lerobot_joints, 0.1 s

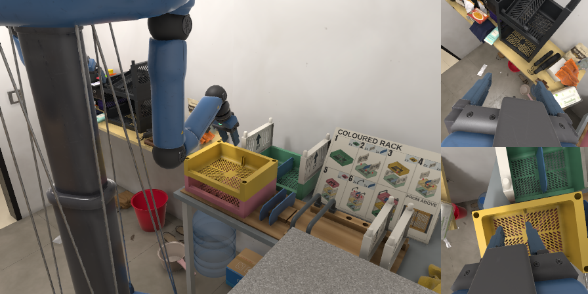R joints 14 -13 125 -6 -90 12, 410 -321 1014, 34 -18 -92, -45 -89 1, 46. L joints 19 15 117 7 -93 -8, 592 361 1172, 64 9 -77, 14 -99 0, 94. Torso joints 832. Base. Camera -852 -557 1624, 87 19 -45, 21 -98 0
{"right_j1.pos": 14.1, "right_j2.pos": -13.0, "right_j3.pos": 125.3, "right_j4.pos": -5.5, "right_j5.pos": -90.2, "right_j6.pos": 11.6, "right_grip.pos": 49, "left_j1.pos": 18.9, "left_j2.pos": 15.2, "left_j3.pos": 117.2, "left_j4.pos": 7.1, "left_j5.pos": -92.9, "left_j6.pos": -7.9, "left_grip.pos": 100, "t1.pos": 831.8, "forward.pos": 0.0, "left.pos": 0.0, "turn_left.pos": 0.0}

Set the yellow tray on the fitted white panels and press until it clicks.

{"right_j1.pos": 4.0, "right_j2.pos": -15.5, "right_j3.pos": 125.6, "right_j4.pos": -8.5, "right_j5.pos": -90.1, "right_j6.pos": 21.3, "right_grip.pos": 49, "left_j1.pos": 18.9, "left_j2.pos": 15.2, "left_j3.pos": 117.2, "left_j4.pos": 7.1, "left_j5.pos": -92.9, "left_j6.pos": -7.9, "left_grip.pos": 100, "t1.pos": 831.8, "forward.pos": -0.1, "left.pos": -0.1, "turn_left.pos": 0.0}
